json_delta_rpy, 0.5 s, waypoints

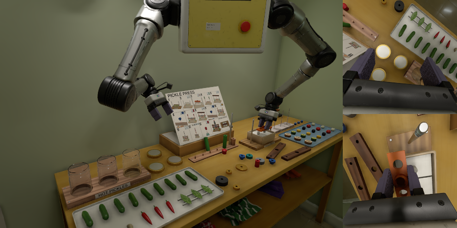R 300 -391 125, -17 30 -94, 87 50 0, 30. L 93 214 279, -35 -51 -79, -84 55 2, 94. Base. Camera -874 232 594, 95 -5 -31, -5 -100 0

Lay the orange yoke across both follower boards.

{"right": {"position": {"x": 44.8, "y": -7.8, "z": -3.7}, "rotation": {"roll": -0.1, "pitch": 0.0, "yaw": 0.1}, "grip": 0.00}, "left": {"position": {"x": -0.2, "y": 0.1, "z": 0.0}}, "base": {"forward": 0.1, "left": -0.1, "turn_left": 0.0}}
